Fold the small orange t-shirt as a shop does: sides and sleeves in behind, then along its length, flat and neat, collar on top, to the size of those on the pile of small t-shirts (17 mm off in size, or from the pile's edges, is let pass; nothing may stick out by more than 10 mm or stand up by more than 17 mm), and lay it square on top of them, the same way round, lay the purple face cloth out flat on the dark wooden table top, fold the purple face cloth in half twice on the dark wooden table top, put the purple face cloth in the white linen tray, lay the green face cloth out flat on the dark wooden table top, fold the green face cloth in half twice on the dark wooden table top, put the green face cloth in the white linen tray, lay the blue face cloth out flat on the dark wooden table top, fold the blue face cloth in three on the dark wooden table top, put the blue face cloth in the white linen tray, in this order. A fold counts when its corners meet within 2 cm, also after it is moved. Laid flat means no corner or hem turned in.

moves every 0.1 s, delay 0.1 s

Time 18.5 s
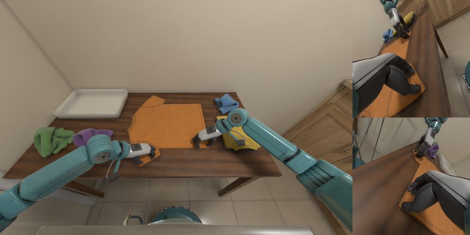C548 R535633321500600500400500501028t515526624i521568625m504570625e601587268 L465633304500600501415500448031t515475624i521429625m504429625e387588249 E500549

R497502500t504531486i499479492m500488496 L499503499499500500500t503468486i499522492m500513496
R497502500t503521490i499485494m500489497 Lt502479490i499516494m500510497
Ri500485494 L499502499t502482492i500515495m500508499
R498502500t503519491i500484494m501492498 L500503500t502481491i500516494
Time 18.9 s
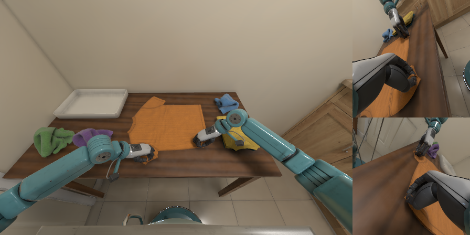C548 R534634321500600500400500501000t516545619i520558622m504561622e600587268 L465633304500600500415500448000t517456618i520440622m504440622e386588249 E500549

R497502500t503520490i500482493m501492497 Lt503480490i500518493m500507498
R497503500t502521489i499481492m500491497 Lt502479489i499520492m501508497
R497503500t502522489i498481492m500491497 Lt502478489m501508497
R498503499t502522489i495482492
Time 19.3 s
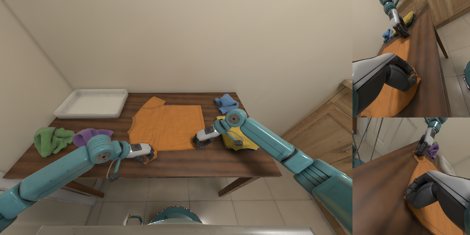C548 R533634321500600500400500501000t518546619i526556623m504556622e600587268 L465633304501600500415501448000t517455619i520441623m504443622e387588249 E500549

R498503499m500493498 L499504500t503477488i500521491m500508497
R498504500t503523488i495480492
R498503501i499479491m501493498 L499503501t503477488i501522491
R498504500t504524487i499478490m501493497 Lm500509496
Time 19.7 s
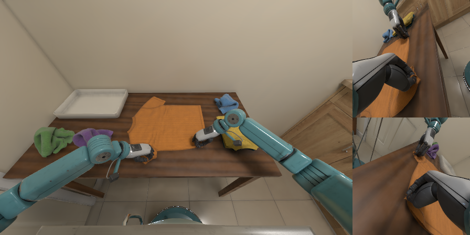C548 R532633321500600500400500501000t515546620i521557624m503554622e599588269 L465633304501600500415501448000t516455620i517441624m504444623e386588249 E500549

R499504499m501492497 Lt504476488i502522491
Rt503526486 Lt503475487i501523490
R500503500i497478489
Ri498477489m501491496 Lt501474486m501508497
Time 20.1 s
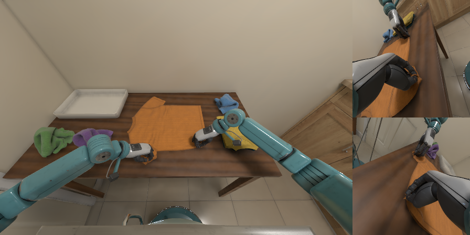C548 R531633321500600500400500501000t516546621i522556624m504554623e599588269 L465633304501600500415501448000t519455621i524441625m504447622e386588249 E500549

Li496523490
hold
Rt504526485 L499504500t501473485i497524489m501508496
Li497524489
hold
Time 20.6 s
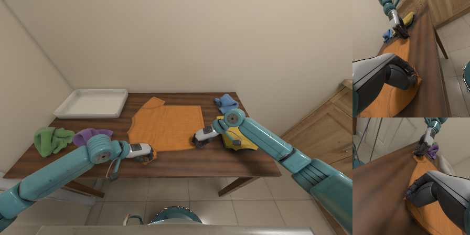C548 R531633321500600500400500501000t516546621i521556625m504554623e599588269 L465633304501600500415501448000t518455621i521441625m504447623e386588249 E500549

Li499525488
hold
R501502500 L499502501
R501499500 L499498501
R500496501 L499491503
R500491501 L500484506
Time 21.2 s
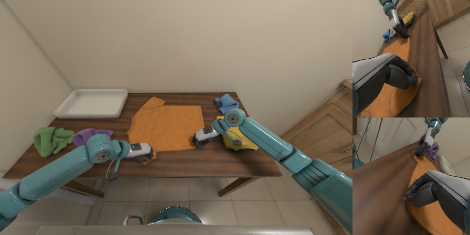C548 R531632321500600500400500501000t515546621i521556625m504554623e599587268 L465631304500600500415500448000t518455621i522441625m505447623e386587250 E500549

R500489502 L500480508500502500500
R500489503 L500480509500505500500
R500491504 L500480511500507500500
R500492504 L500481513500507501500
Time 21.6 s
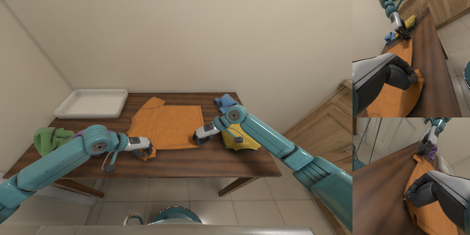C548 R531628322500600500400500501000t515546621i521556625m504554623e600586270 L465623308500600500412500453000t518455621i522441625m505447623e386585255 E500549

R500492505 L500482514500508501500
R500493506 L500484515500508500500
R500494507 L500485516500508500500
R500494507 L500487517500508500500
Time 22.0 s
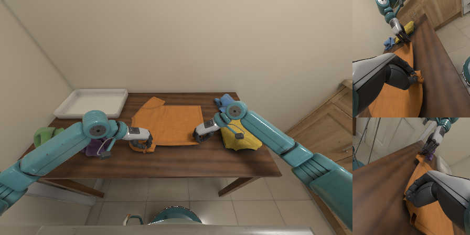C548 R531625324500600500400500501000t515546621i521556625m504554623e599585272 L465616314499600500407499463000t518455621i522441625m505447623e388582263 E500549

R500494507 L501488517500509500500
R500495507 L500490518501509500500
R500495507 L500491519501509500500
R500495508 L500491520500509500500
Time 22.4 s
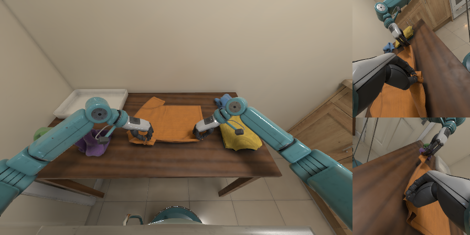C548 R532623327500600500400500501000t515546621i521556625m504554623e598583274 L465612321499600501403500475000t518455621i522441625m505447623e392580270 E500549

R500495509 L500492521500509500500
R500496509 L500493522500509500500
R500497508 L500495520500508500500
R500498507 L500497516500506500500
